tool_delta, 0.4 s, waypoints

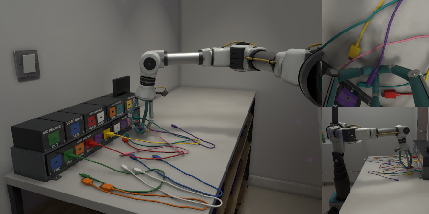R -90 367 1025, -17 98 9, -21 6 -98, 4, tips 0 -9 200, 7 4 200, -7 5 200. Base. Camera 393, 0 25 97, 100 1 0

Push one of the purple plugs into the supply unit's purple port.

R504509507498500491501i500500500m500500500
